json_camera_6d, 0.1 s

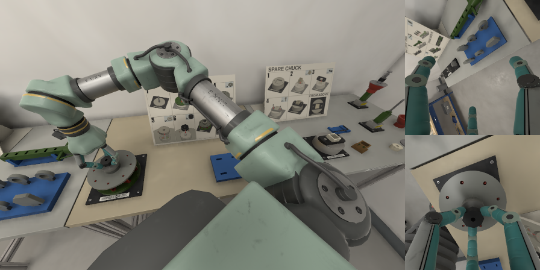R -335 90 471, 0 70 72, 62 -56 55, 31, tips 0 -23 147, 21 12 146, -21 12 146. L -540 136 212, -53 26 81, 84 25 47, 142, tips 0 82 147, 71 -41 147, -71 -41 147. Base. Head -40 46. Camera 518, 0 -70 -72
{"right": {"position": [-0.335, 0.090, 0.471], "rotation": [-0.783, -0.446, 0.433, 0.622, -0.560, 0.548], "gripper": 0.031, "thumb": [0.000, -0.023, 0.147], "index": [0.021, 0.012, 0.146], "middle": [-0.021, 0.012, 0.146]}, "left": {"position": [-0.540, 0.136, 0.212], "rotation": [0.083, -0.931, 0.355, 0.844, 0.255, 0.473], "gripper": 0.142, "thumb": [0.000, 0.082, 0.147], "index": [0.071, -0.041, 0.147], "middle": [-0.071, -0.041, 0.147]}, "base": [0.000, 0.000, 0.000], "head": [-0.690, 0.796]}

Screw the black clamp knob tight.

{"right": {"position": [-0.334, 0.088, 0.471], "rotation": [-0.226, -0.697, 0.681, 0.974, -0.161, 0.158], "gripper": 0.017, "thumb": [0.000, 0.000, 0.135], "index": [-0.006, -0.004, 0.130], "middle": [0.005, -0.003, 0.130]}, "left": {"position": [-0.540, 0.136, 0.212], "rotation": [0.083, -0.931, 0.355, 0.843, 0.255, 0.473], "gripper": 0.142, "thumb": [0.000, 0.082, 0.147], "index": [0.071, -0.041, 0.147], "middle": [-0.071, -0.041, 0.147]}, "base": [0.000, 0.000, 0.000], "head": [-0.690, 0.796]}
